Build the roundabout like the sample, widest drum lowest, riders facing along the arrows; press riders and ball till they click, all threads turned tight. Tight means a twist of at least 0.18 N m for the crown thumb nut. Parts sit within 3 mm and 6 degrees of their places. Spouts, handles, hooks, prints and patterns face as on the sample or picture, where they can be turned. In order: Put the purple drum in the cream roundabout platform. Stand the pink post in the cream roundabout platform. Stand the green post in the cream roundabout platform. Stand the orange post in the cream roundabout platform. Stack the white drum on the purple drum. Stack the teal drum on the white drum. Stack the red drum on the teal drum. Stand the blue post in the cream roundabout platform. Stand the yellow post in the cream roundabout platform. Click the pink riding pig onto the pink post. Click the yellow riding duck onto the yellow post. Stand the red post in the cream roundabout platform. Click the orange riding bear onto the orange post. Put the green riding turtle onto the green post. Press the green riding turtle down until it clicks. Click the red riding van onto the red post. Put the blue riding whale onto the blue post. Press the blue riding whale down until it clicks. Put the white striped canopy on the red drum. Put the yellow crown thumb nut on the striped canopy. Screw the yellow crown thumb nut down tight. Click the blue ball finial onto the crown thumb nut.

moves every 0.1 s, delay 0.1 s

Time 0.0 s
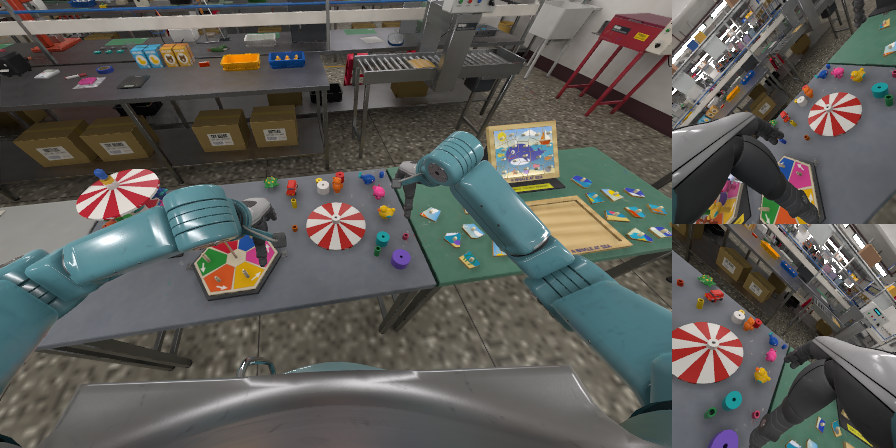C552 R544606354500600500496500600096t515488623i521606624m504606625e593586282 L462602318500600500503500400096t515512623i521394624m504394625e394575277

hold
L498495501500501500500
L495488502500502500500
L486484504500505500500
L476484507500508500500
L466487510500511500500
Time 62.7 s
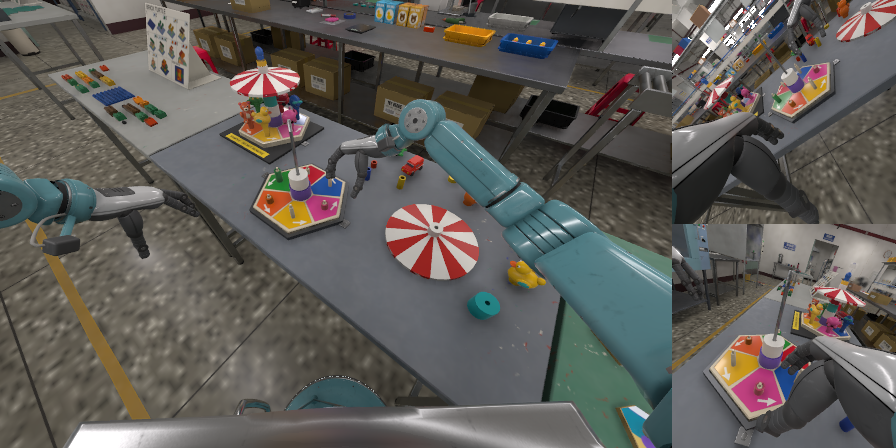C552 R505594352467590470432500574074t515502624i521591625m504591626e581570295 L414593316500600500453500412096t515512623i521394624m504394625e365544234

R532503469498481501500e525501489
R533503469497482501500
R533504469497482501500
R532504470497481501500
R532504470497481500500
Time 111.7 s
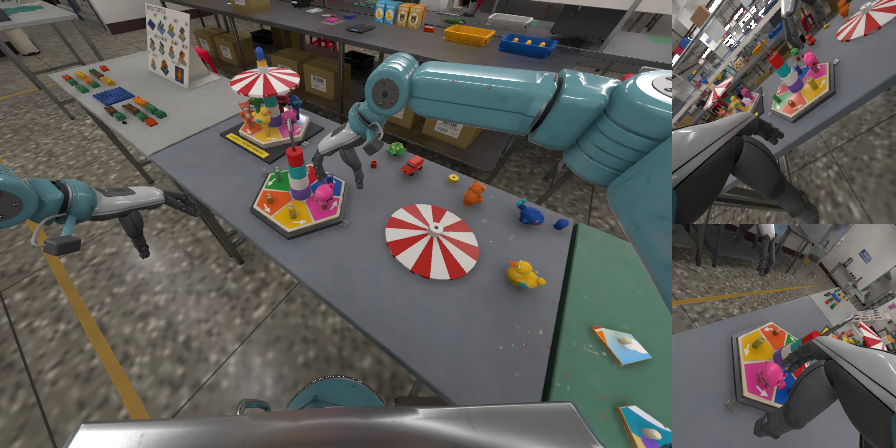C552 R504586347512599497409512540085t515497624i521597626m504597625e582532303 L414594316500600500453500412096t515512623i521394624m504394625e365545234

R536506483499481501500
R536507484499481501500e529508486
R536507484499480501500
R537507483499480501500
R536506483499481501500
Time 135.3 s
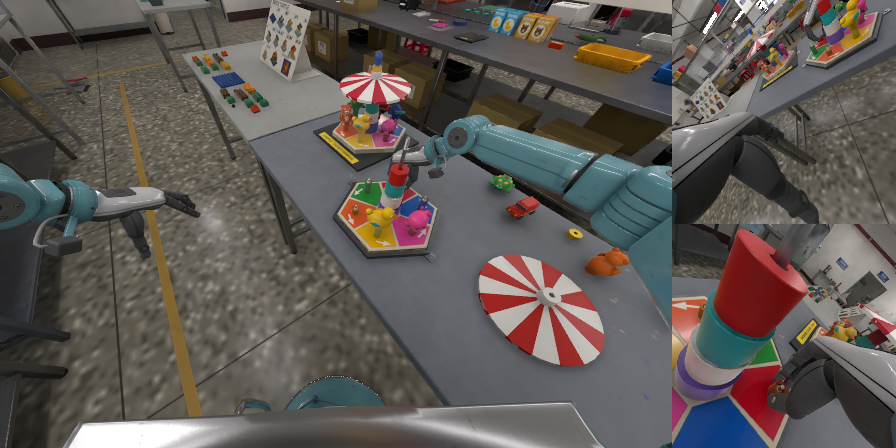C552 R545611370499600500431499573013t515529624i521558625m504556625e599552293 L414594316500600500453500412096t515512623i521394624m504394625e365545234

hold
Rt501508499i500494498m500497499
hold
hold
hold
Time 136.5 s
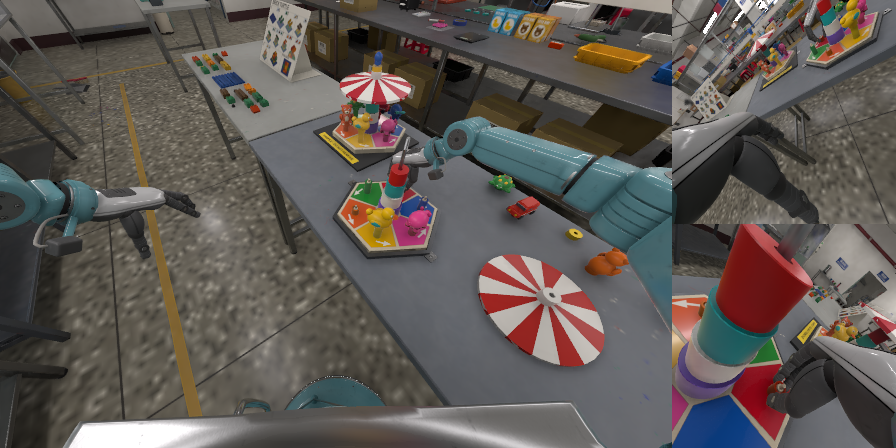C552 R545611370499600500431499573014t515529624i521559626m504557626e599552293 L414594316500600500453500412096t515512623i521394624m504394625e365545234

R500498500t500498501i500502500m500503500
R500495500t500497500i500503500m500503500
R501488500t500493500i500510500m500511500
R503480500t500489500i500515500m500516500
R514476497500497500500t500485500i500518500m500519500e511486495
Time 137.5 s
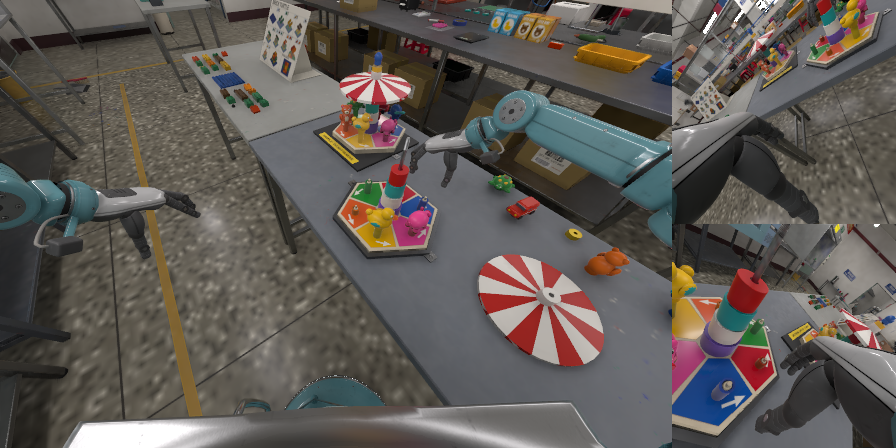C552 R565598366499600501423499564075t515501625i521591626m504591626e609547287 L414594317500600500453500412096t515512623i521394624m504394625e365545234

R552497481499491500500
R550497478499491499500e518495480
R548497475500492499500
R547496472500492500500
R545496468499491500500
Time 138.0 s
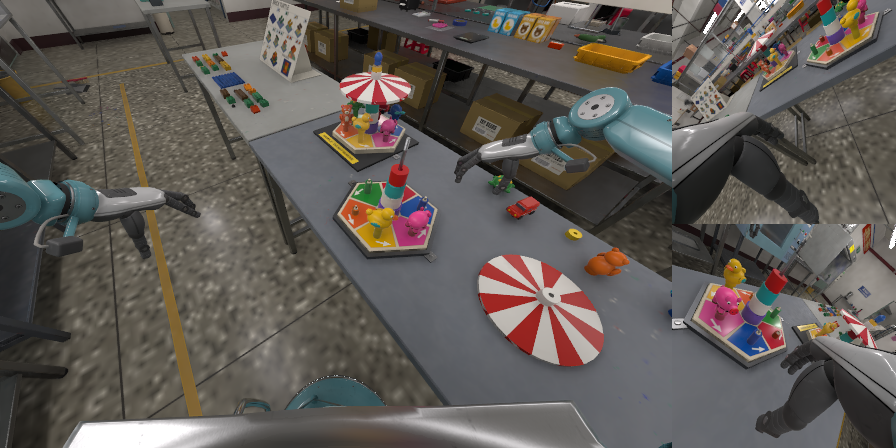C552 R592596354500600501414499551075t515502624i521591626m504592626e620546275 L414594317500600500453500412096t515512623i521394624m504394625e365545234

R543496467499491500500
R543497466500491500500
R543496466500492500500
R542496466499495499500
R542497466499498499500
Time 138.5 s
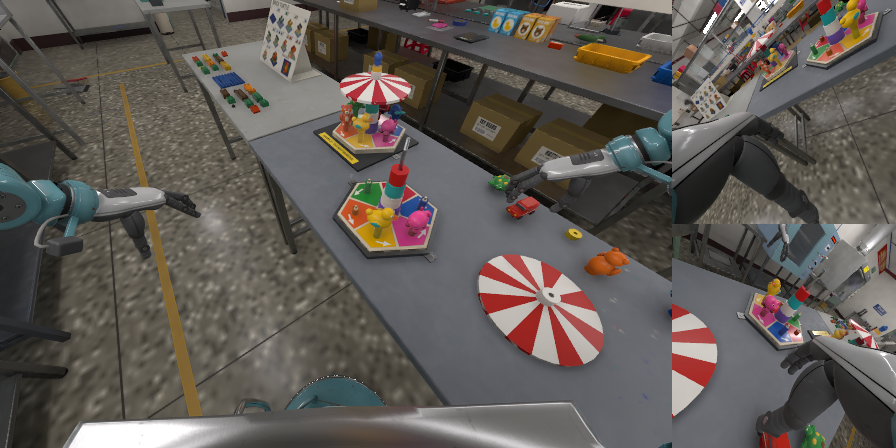C552 R616594336499600501407499537075t515502624i521591626m504592626e628544262 L414594317500600500453500412096t515512623i521394624m504394625e365545234

R542497466
R543496466
R543497466
R542500466
R537503470
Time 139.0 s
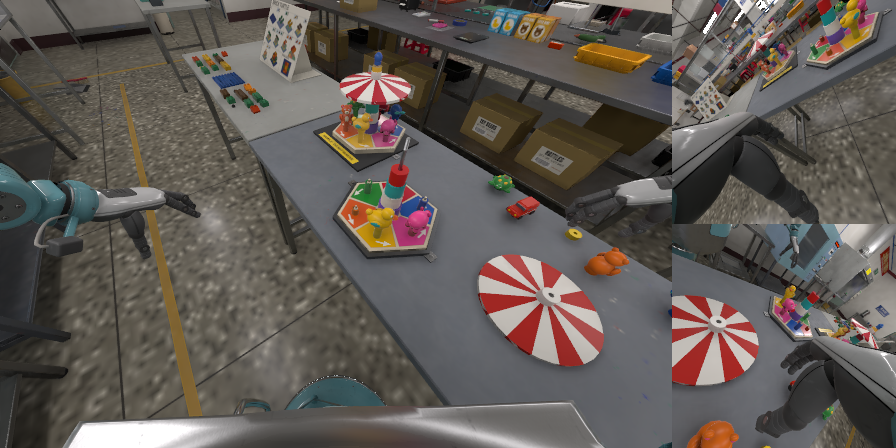C552 R639592317500600500407500536075t515502624i521591626m504592626e633541250 L414594317500600500453500412096t515512623i521394624m504394625e365545234

R531507475
R522511483
R512513490
R504508497500499500500
R501503499
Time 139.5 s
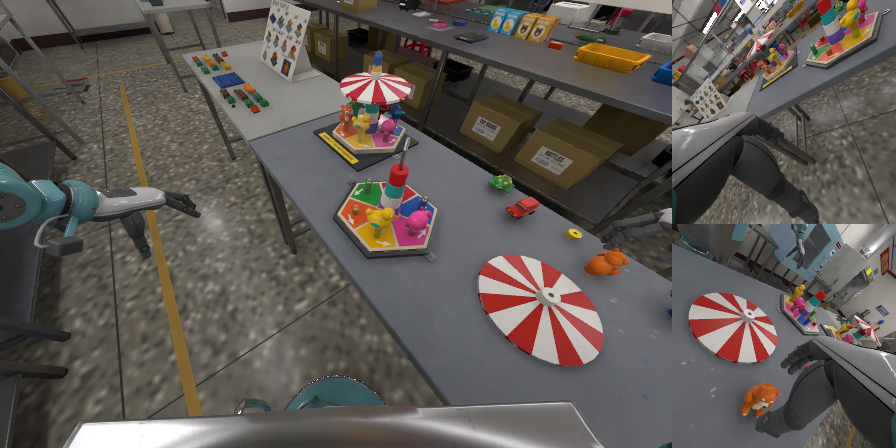C552 R651597307500600500407500536075t515502624i521591626m504592626e634541247 L414594317500600500453500412096t515512623i521394624m504394625e365545234

hold
R500500500
R500502501t500505500i500499499m500498499
R500510500t500510500i500494499m500492499
R500519500t500514501i500489500m500488500
R500524500t500513500i500487500m500488500
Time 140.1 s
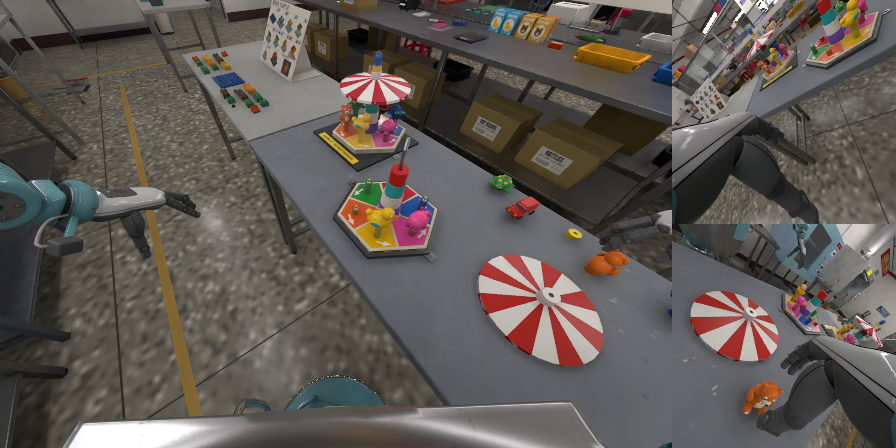C552 R651599307500600500407500536068t515506624i521589625m504589625e634542248 L414594317500600500453500412096t515512623i521394624m504394625e365545234

R500524500t500511500i500487500m500488500
R500517500t500509500i500488500m500488500
R500509500t500509500i500488500m500488500
R500504500t500509500i500490500m500489500
Rt500499500i500499500m500500499
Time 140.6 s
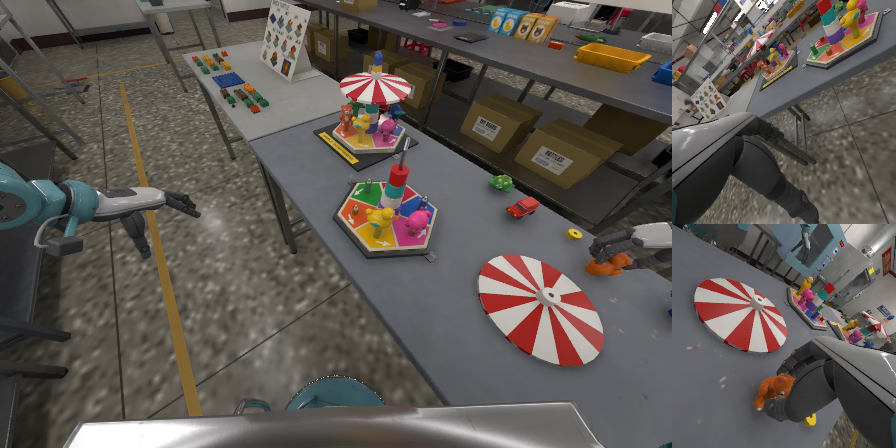C552 R651609307499600500407499536034t515522625i522571626m504570625e633545250 L414594317500600500453500412096t515512623i521394624m504394625e365545234

Rt501511497i499494498m500499498
Rt502522493i499488496m500496497
Rt502529490i499482494m500492497
Rt502527492m501491498
R500500500i499480494m501490497
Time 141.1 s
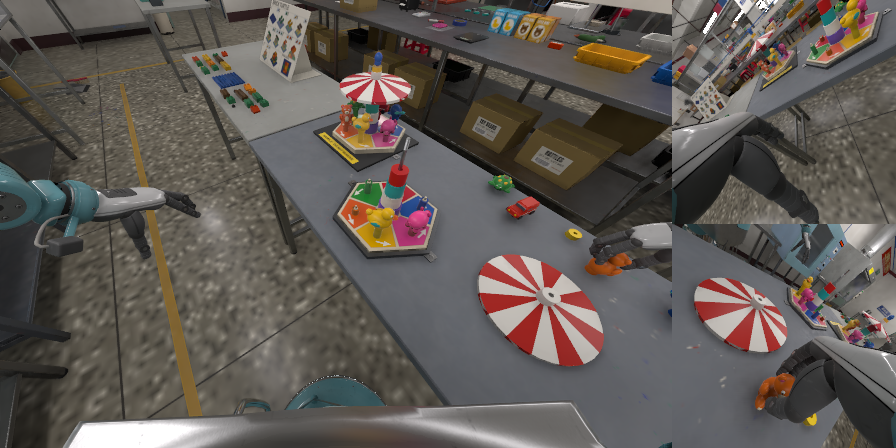C552 R651609307500600500407500536031t516524624i522570625m504570625e633545250 L414594317500600500453500412096t515512623i521394624m504394625e365545234

R496493500500502500500t502526492
R489485501500504500500t502527491
R477480501500506500500
R466479501500509500500t501521494i498486496m500493498
R456481501500511500500
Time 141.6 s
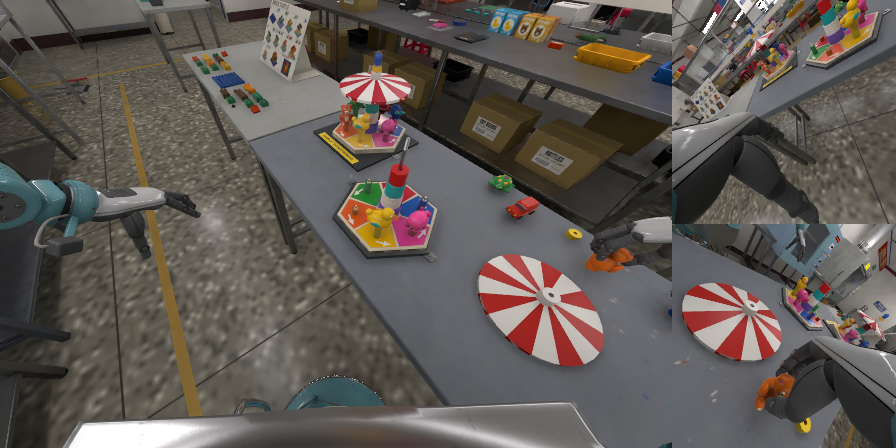C552 R646604308500600500409500541030t515523624i522569625m504569625e635541243 L414594317500600500453500412096t515512623i521394624m504394625e365545234

R450482501500513500500t502523494i499484496m501492498
R447484502500513501500t502526492i499482495m501491497
R446485502500513501500t502528491i499481494
R446485502500513501500
R447485502501513501500
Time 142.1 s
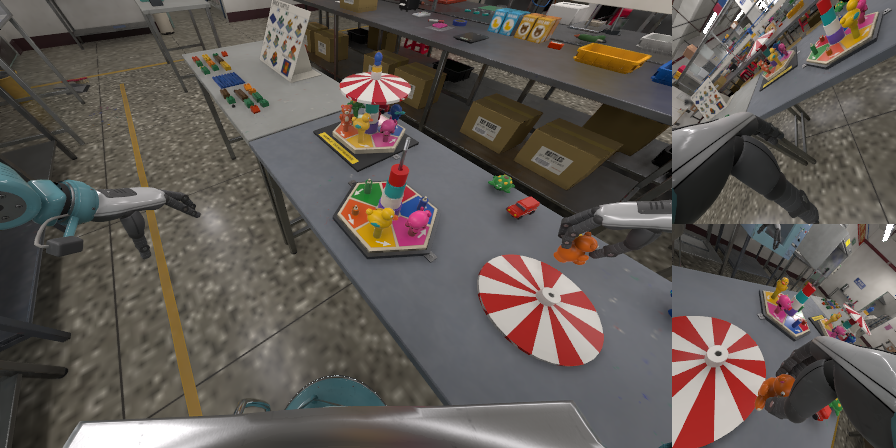C552 R620595308501600499420501560030t515523624i522569625m504569625e635530228 L414594317500600500453500412096t515512623i521394624m504394625e365545234

R447485502501513501500
R447486502500513501500e500499501
R447486502500513501500
R446485502500514501500
R446486502500514501500
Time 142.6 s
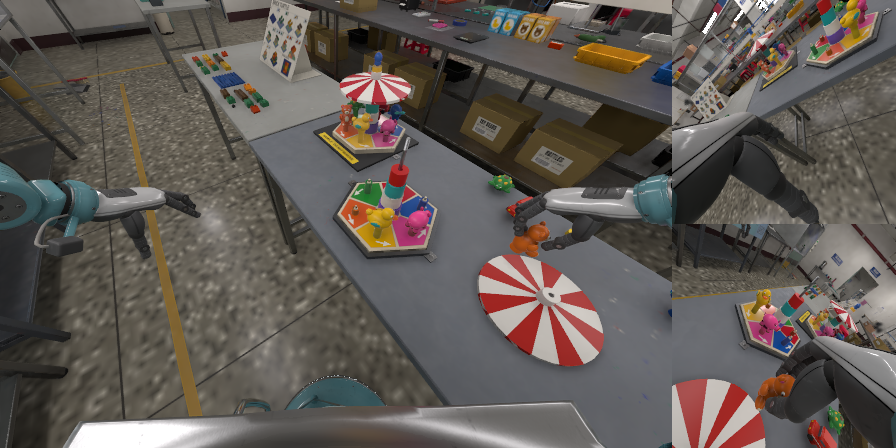C552 R591587309501600500437500578030t515523624i522569625m504569625e635527227 L414594317500600500453500412096t515512623i521394624m504394625e365545234

R447486503500513501500
R448486504500513501500
R448485506500514501500
R449485510500514501500e474539574
R450485515500514500500e462531579
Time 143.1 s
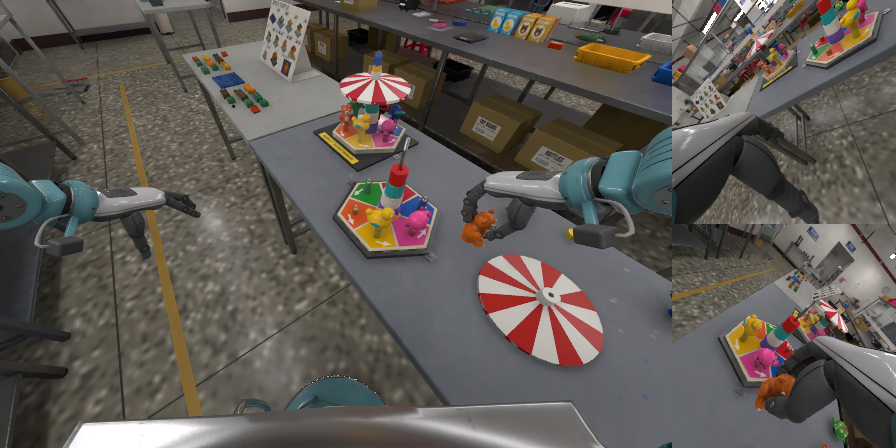C552 R562579311500600500458500591030t515523624i522569625m504569625e633543249 L414594317500600500453500412096t515512623i521394624m504394625e365545234

R451485520500513500500e451520577
R453486525500513500500e446510568
R456487530500513500500e447499556
R458487533500513500500e450485545
R461488535500513500500e455476536
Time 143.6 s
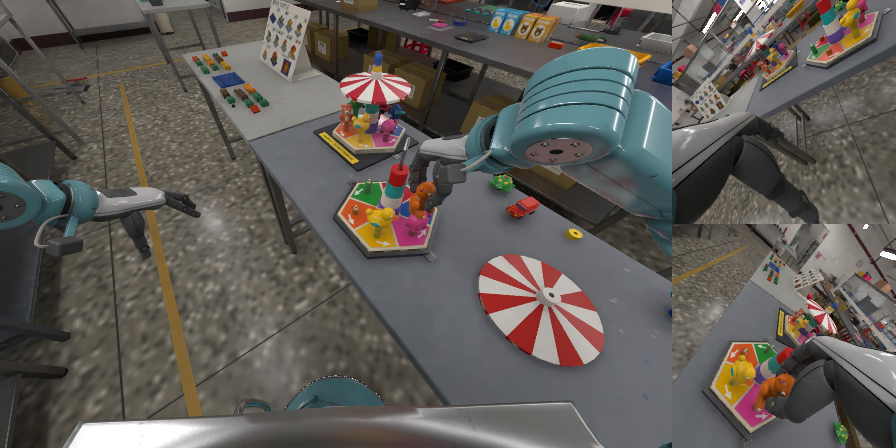C552 R537571323500600500482500598030t515523624i522569625m504569625e608551287 L414594316500600500453500412096t515512623i521394624m504394625e365545234

R462492538500513500500e456476529
R464503538501513500500e456488523
R467516535501512501500e459501516
R475533526500512501500
R484545517500512501500
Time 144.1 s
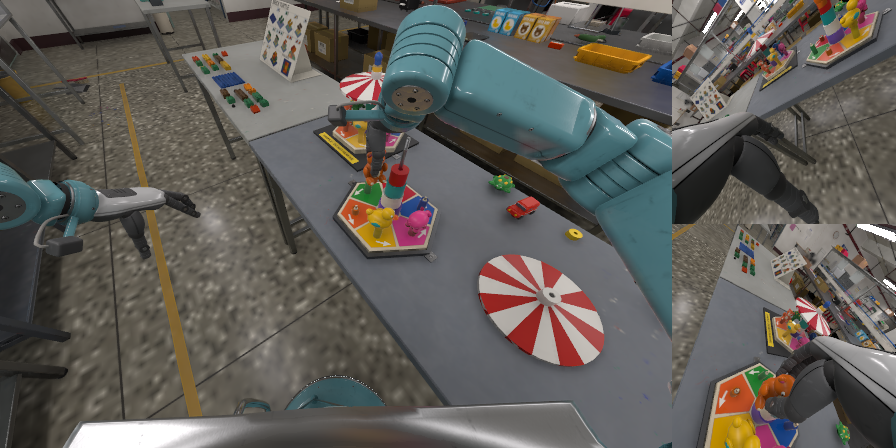C552 R517570342500600500506500600030t515523624i522569625m504569625e584543302 L414594316500600500453500412096t515512623i521394624m504394625e365545234

R493548508501511500500
R498544502501510500500
R500534500500508501500t503525493i499484495
R500523500500505501500t502519495i499487496m500494498
R500512500e499503500
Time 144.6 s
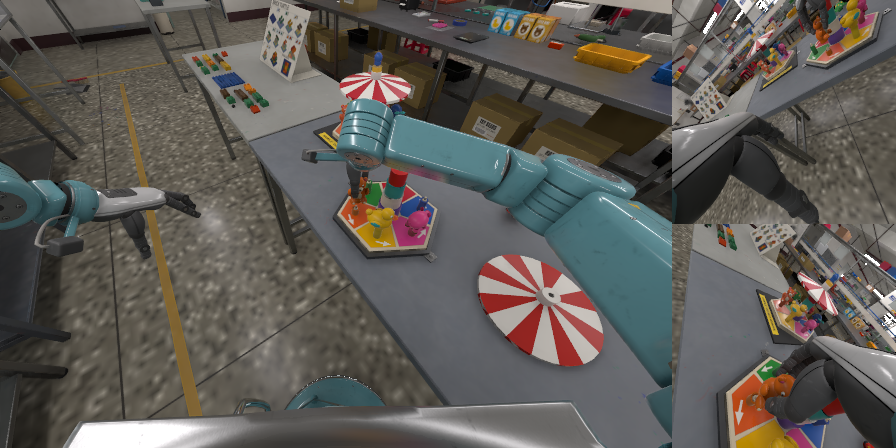C552 R512592347500600500526500597030t515523624i522569625m504569625e576555302 L414594317500600500453500412096t515512623i521394624m504394625e365545234

R500504500500501500500
hold
hold
Rt502522494i499485496m501493498
R500500502497499499500t502524493i499484496m501492498
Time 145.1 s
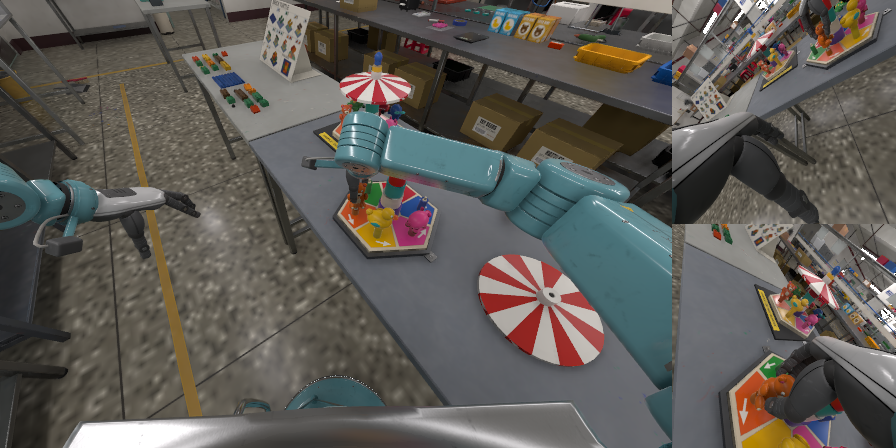C552 R512595347499600500528500596031t515523624i522569625m504569625e575555302 L414594316500600500453500412096t515512623i521394624m504394625e365545234

R500500504494499499500t502525493
R500501503495499500500i499484495
R500504501
R500506499
R500506499
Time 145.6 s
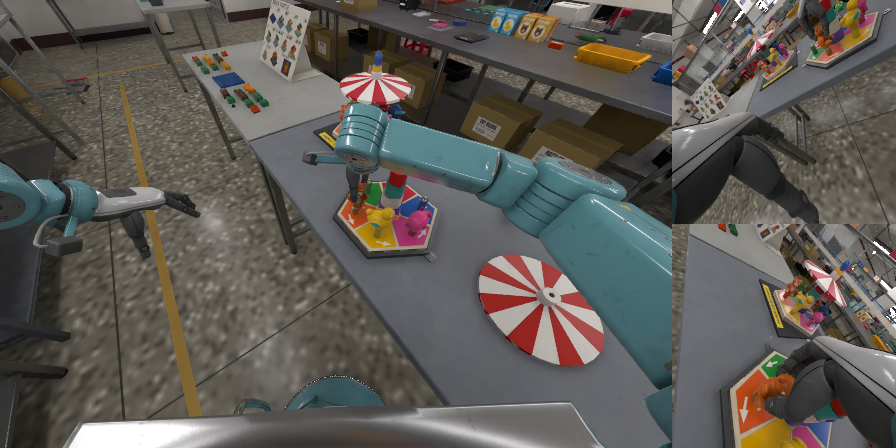C552 R512596348500600494527506596030t515523624i522569625m504569625e574555302 L414594317500600500453500412096t515512623i521394624m504394625e365545234

R500506500
R500506500
R500505500
R500506500t502527492i498483495m500491497
R500508500t503530490i498480494m501490496
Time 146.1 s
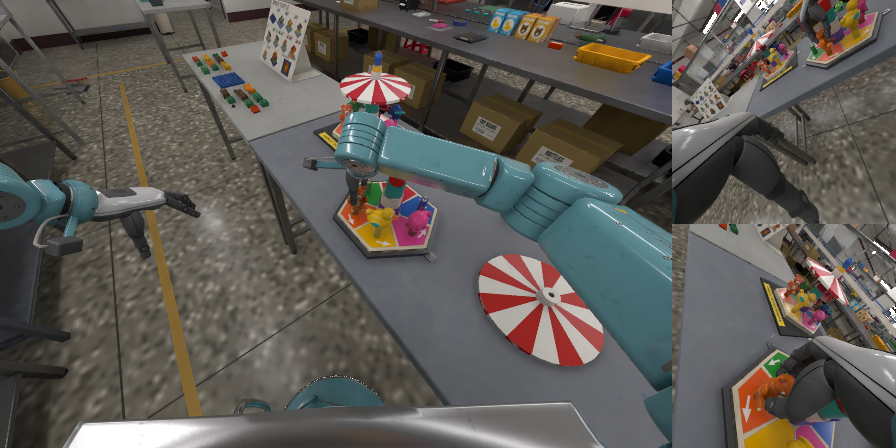C552 R512598348500600494527505596030t515523624i522569625m504569625e575557302 L414594317500600500453500412096t515512623i521394624m504394625e365545234

R500510500t504533488i499478493m501489496
R501513500t504535487i499477492m501488496
R501514500499500499500
R501516500
R501518499
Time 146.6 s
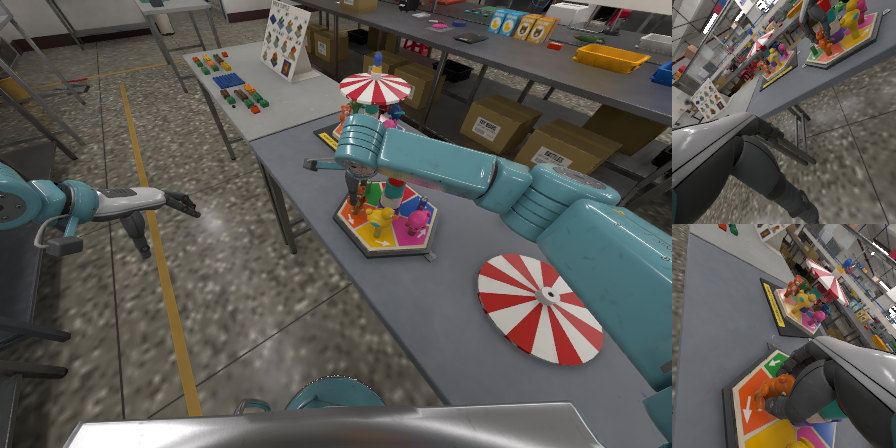C552 R512599349500600495527505596030t515523624i521568625m504568625e574557302 L414594317500600500453500412096t515512623i521394624m504394625e365545234

R501519499
R501520499
R501521499
R500501502500500500500
hold
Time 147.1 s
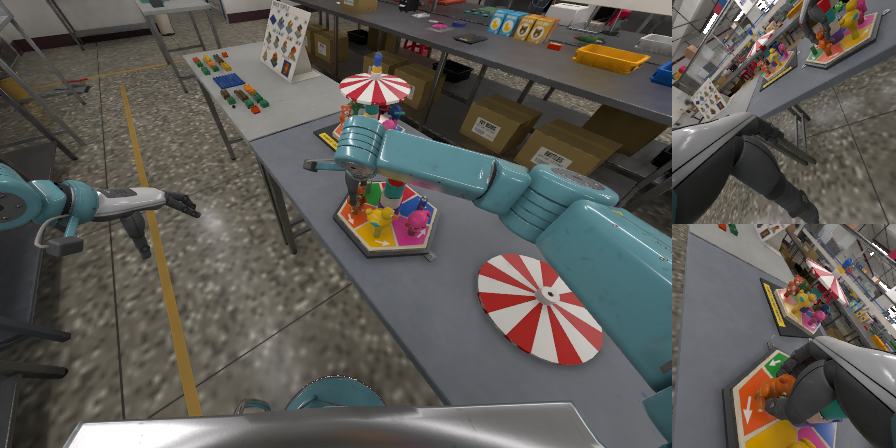C552 R512599349500600495527505596030t515523624i521568625m504568625e574558302 L414594317500600500453500412096t515512623i521394624m504394625e365545235

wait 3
L500501501
hold
R500500501
R500499501
hold
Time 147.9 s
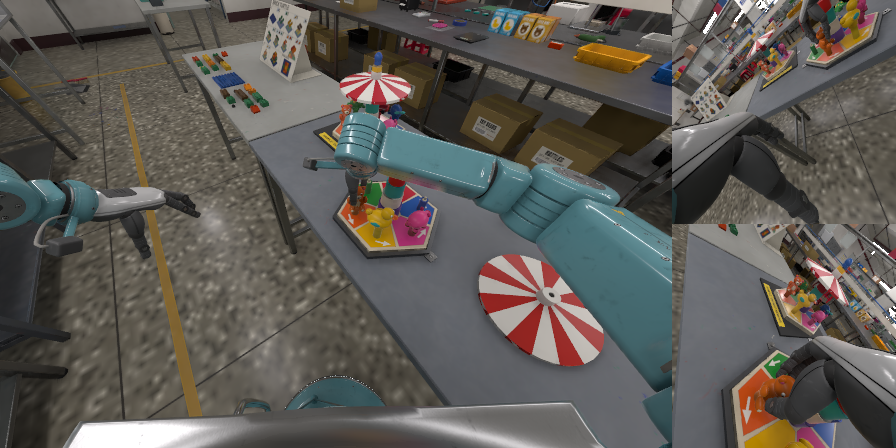C552 R512599348500600495527505596030t515522624i521567625m504567625e574557302 L414594317500600500453500412096t515512623i521394624m504394625e365545234

hold
hold
R499499501
R499498501
hold
hold
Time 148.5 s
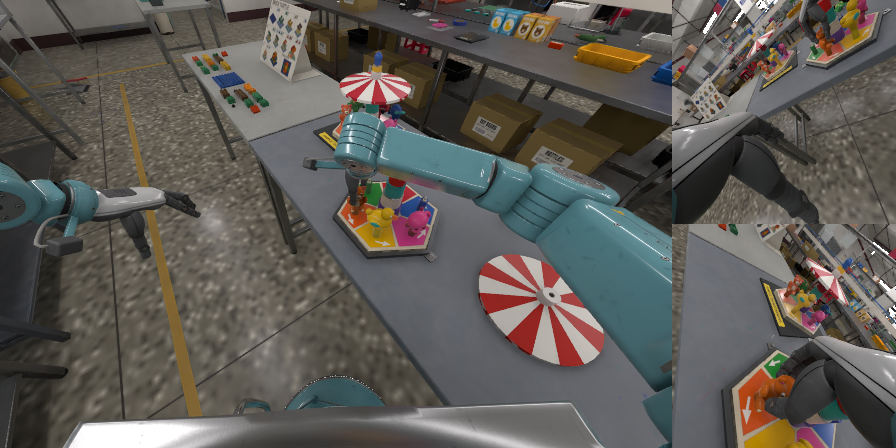C552 R512599348500600495527505596030t515522624i521567625m504567625e574557302 L414594317500600500453500412096t515512623i521394624m504394625e365545234

Rt501519495i500489497m500495498
Rt500499500i500499500m500499500
Ri500501500m500501500
R500498501t500499500i499502500m500502500
R500497500t500499500i500503500m500503500
R500495500t500498500i500503500m500503500
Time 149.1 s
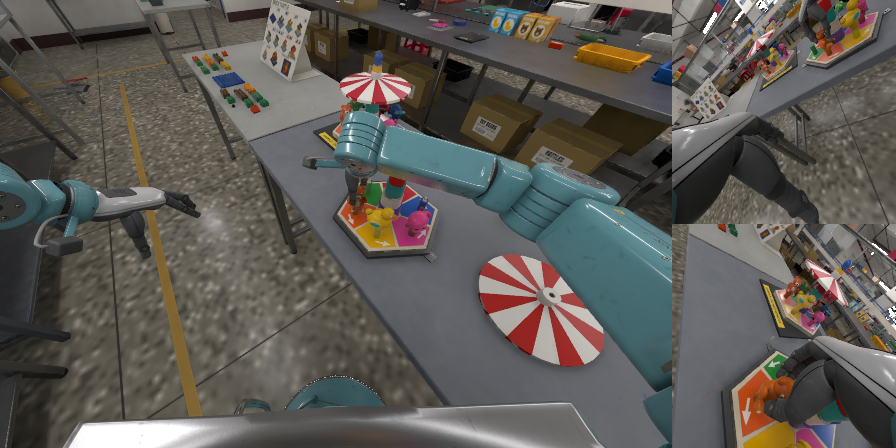C552 R512598349500600495527505596034t515520624i521569625m503569625e574557302 L414594317500600500453500412096t515512623i521394624m504394625e365545234

R500488500t500494500i500508500m500508500
R500480501t500490500i500513500m500513500
R503471504t500486500i500517500m501517500
R507467509500501500500t500484500i500519500m501518500
R517475522500502500500t500482500i500519500m500518500e506482502
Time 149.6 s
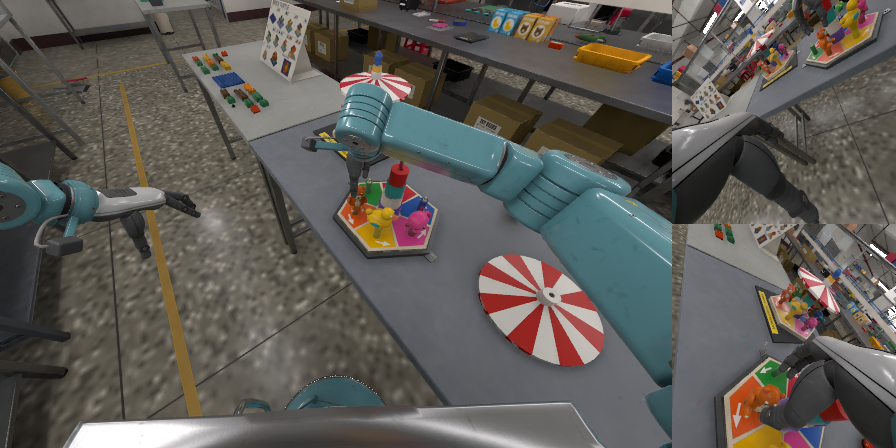C552 R513587350500600496527504596063t515508624i521585625m504586625e574553303 L414594317500600500453500412096t515512623i521394624m504394625e365545234

R525487535500503500500i500513500m500514500e508485501
R531498541501503500500m500508500
R533505541501503500500
R537509537501503500500
R541511532501502500500
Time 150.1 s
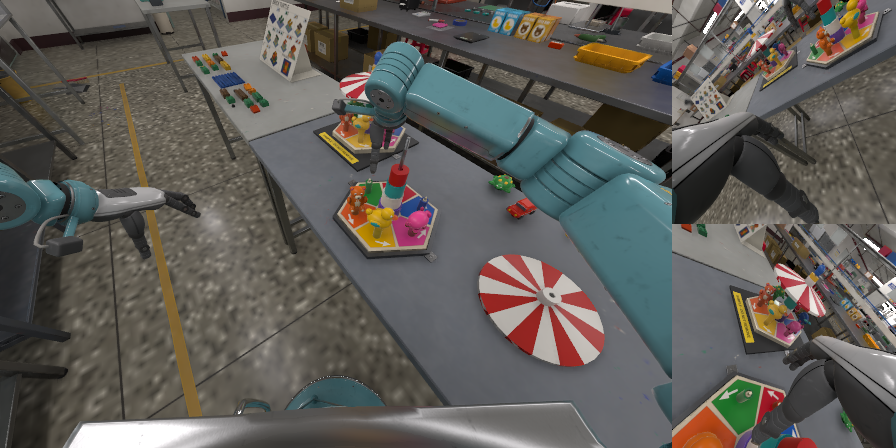C552 R528584369499600496532504595094t515492624i521602625m504602626e577547303 L414594316500600500453500412096t515512623i521394624m504394625e365545234

R546512524501502500500
R548512516502503500500
R550512508502503500500e529503489
R551512502501503500500
R552511498501503500500
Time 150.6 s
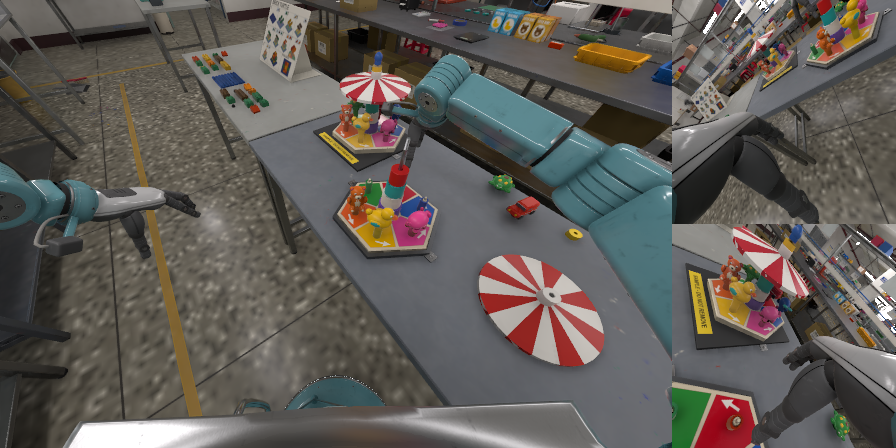C552 R553590378499600498537503593094t515492624i521602625m504602626e588549300 L414594317500600500453500412096t515512623i521394624m504394625e365545234

R552511496501503500500
R552511496501503499500
R552511495
R552511495500503500500e525500481
R552511496501503500500e522499483
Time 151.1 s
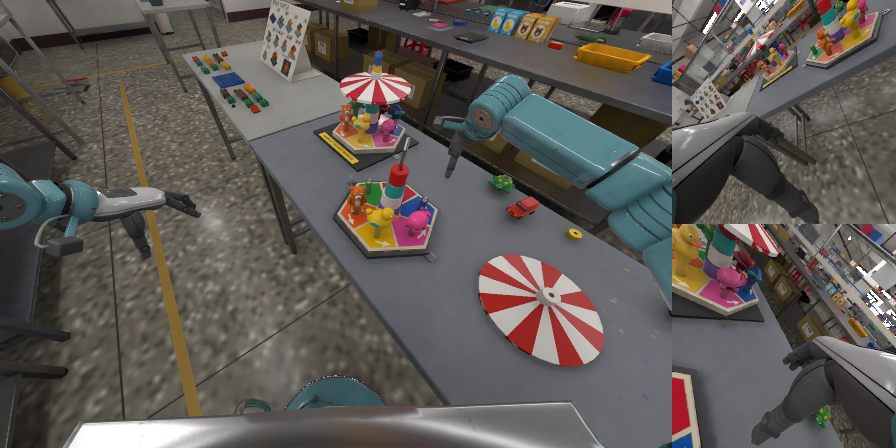C552 R582596376500600499541501591094t515492624i521602625m504602626e604552290 L414594317500600500453500412096t515512623i521394624m504394625e365545234

R552512497501503500500e518500484
R551511498501503500500
R551510501501503500500
R551511503500503500500
R546509505
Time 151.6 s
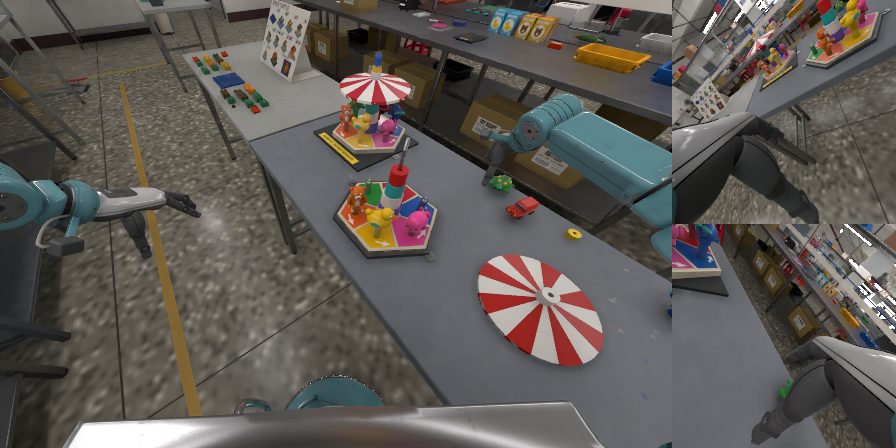C552 R609602376499600500546500589094t515492624i521602625m504602626e613552282 L414594317500600500453500412096t515512623i521394624m504394625e365545234

R539507505501502499500
R529505505501502499500
R519504504
R509502503
hold
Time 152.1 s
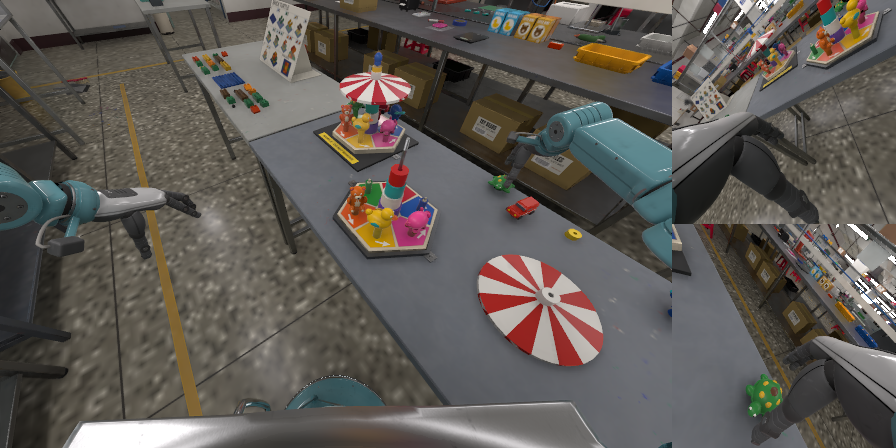C552 R626606378499600501549500587094t515492624i521602625m504602626e611553284 L414595317500600500453500412096t515512623i521394624m504394625e365545234

hold
hold
hold
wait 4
R499513499t501505500i500495500m500495500
R499524497t501511500i500489500m500490500
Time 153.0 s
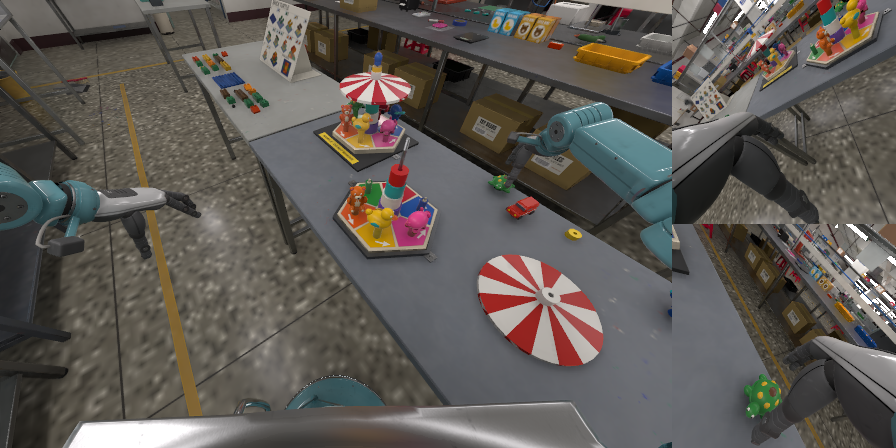C552 R626606378500600501549499587094t515492624i521601626m504602626e611553284 L414595317500600500453500412096t515512623i521394624m504394625e365545234

R499524497t500511500i500489500m500489500
R500515499t500510500i500490500m500489500
R500508500t500511500i500489500m500488500
R500502500500499500500t500512500i500490500m500488500
R500500500t500510500i500490500m500489500
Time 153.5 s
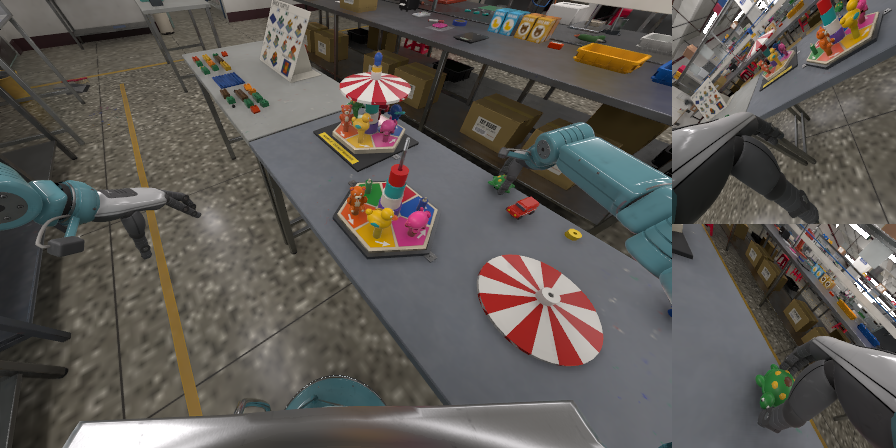C552 R626615378500600501549499587061t515508625i521585626m504585626e610557284 L414595317500600500453500412096t515512623i521394624m504394625e365545234

Rt500504500i500498500m500501500
Rt501512499i500495499m500500499
Rt501519498i499491499m500498498
R499499500m500495498
R495492500t501518498i499485499m500491499
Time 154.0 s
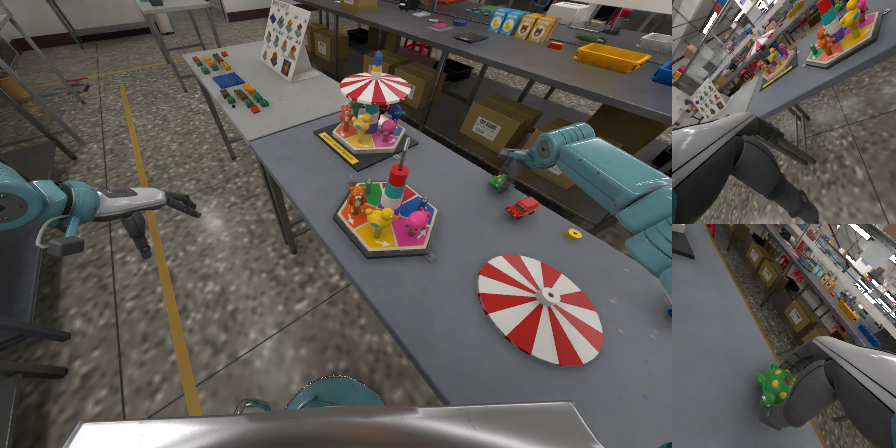C552 R626615378500600501548500588058t515511624i521585625m504584625e610557284 L414595317500600500453500412096t515512623i521394624m504394625e365545234

R490483501500501500500
R478480502e504490501
R466480503500502500500t500518498
R457482503
R451483503500502500500
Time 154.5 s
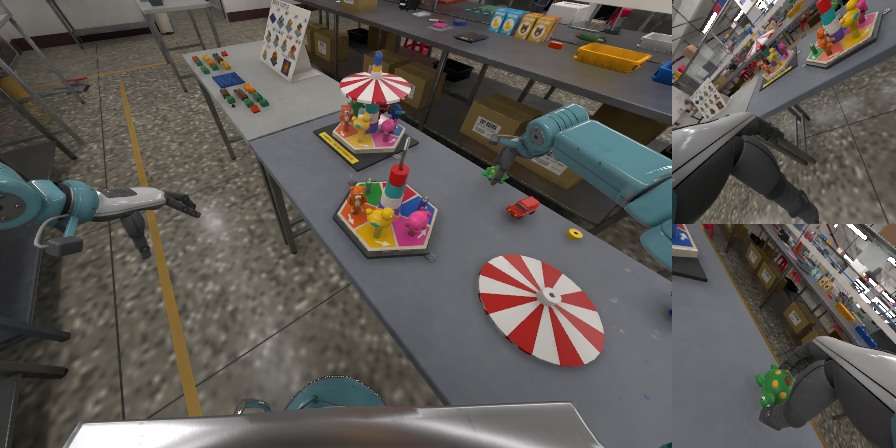C552 R614606378500600501550499587057t515510624i521584626m504583625e611553283 L414594316500600500453500412096t515512623i521394624m504394625e365545234

R448485504500502500500
R447486504499502500500
R447486504499502500500
R448486504500503500500e477494517
R448487504
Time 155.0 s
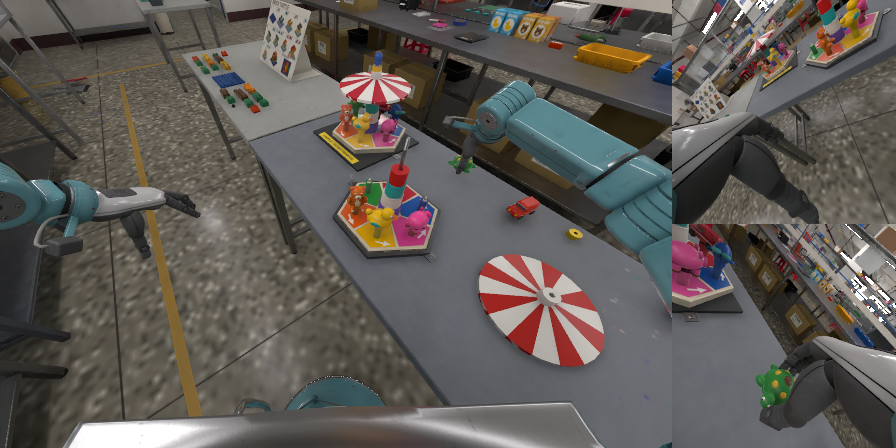C552 R586598380500600501553499585057t515510624i521583626m504583625e603552290 L414594317500600500453500412096t515512623i521394624m504394625e365545234

R448486504500502501500
R447487502499502501500
R448486499500502500500
R448486495500502500500
R449486492500502500500e470492512
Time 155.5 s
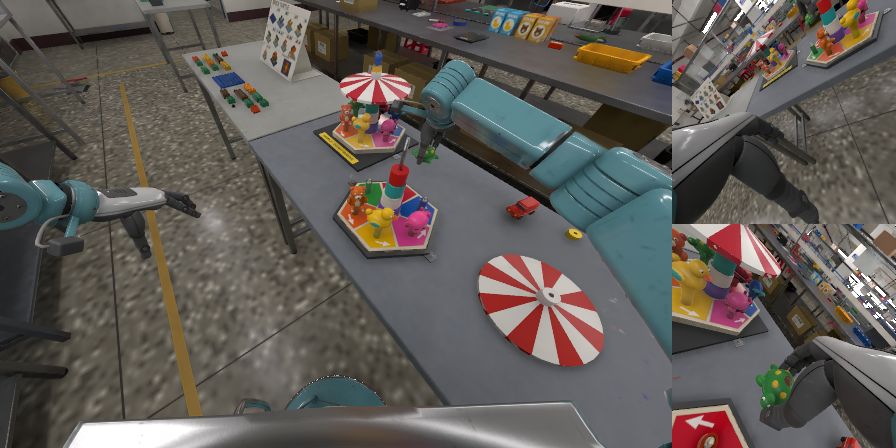C552 R558591381500600501557500582057t515510624i521583626m504583625e588550299 L414594317500600500453500412096t515512623i521394624m504394625e365545234

R450486487500502500500e472491510
R451487482500502500500e473494508
R452493479500502500500e473498507
R454501478500502500500
R464514482499502500500
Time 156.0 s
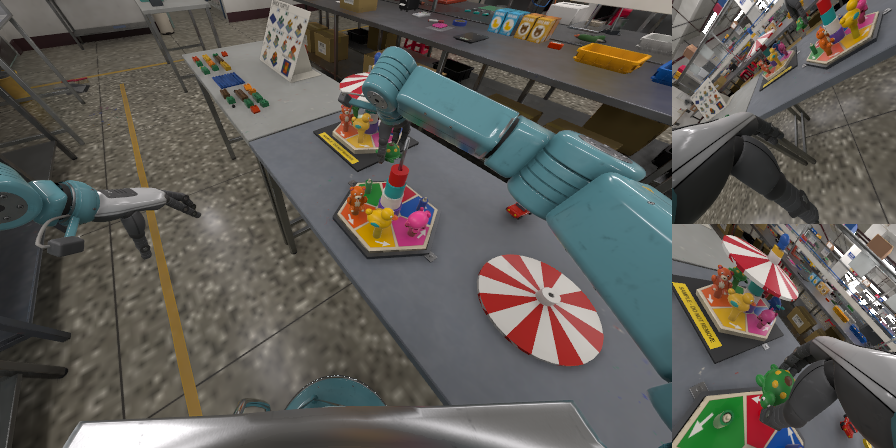C552 R531585372500600501560499580057t515510624i521583626m504583625e573547304 L414594317500600500453500412096t515512623i521394624m504394625e365545234

R476524488499502500500
R488526494 L500500500
R496520497
R499511499
R500503500
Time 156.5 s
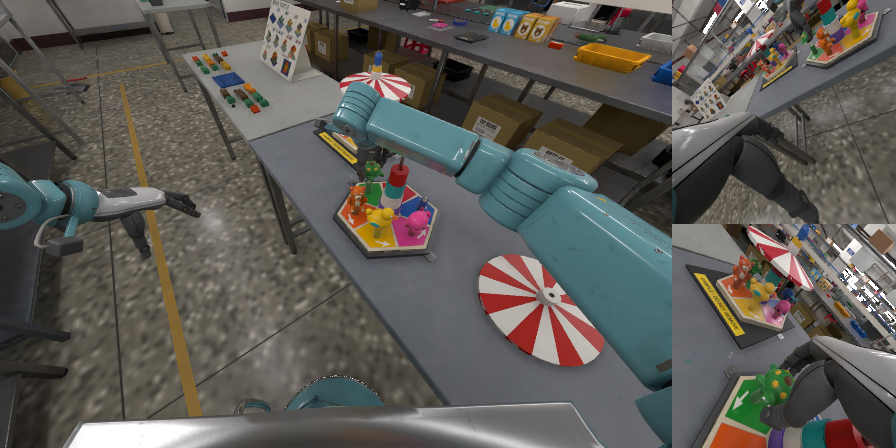C552 R522595367500600500562500578057t515510624i521583626m504583625e565553304 L414594317500600500453500412096t515512623i521394624m504394625e365545234

hold
hold
R500500500501501500500
R500502500502502500500
R500504500502502500500
R500505500
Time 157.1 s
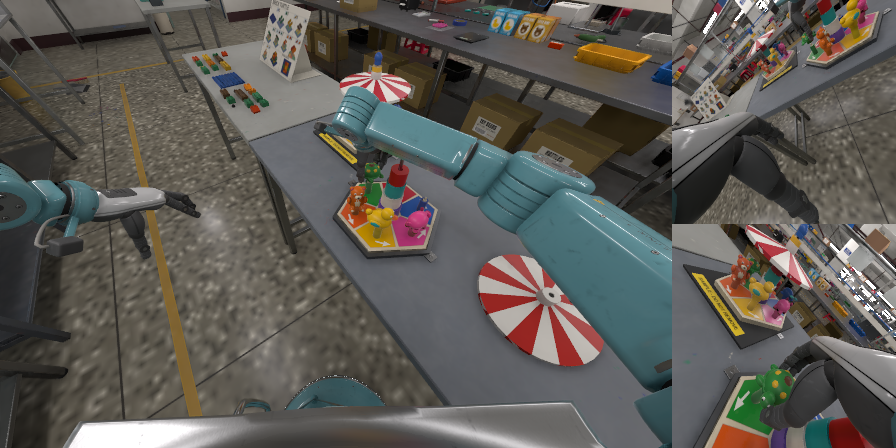C552 R522596368500600502563498577057t515510624i521583626m504583625e565554304 L414594317500600500453500412096t515512623i521394624m504394625e365545234

R500505500
R500505500
R500505500
R500504500
hold
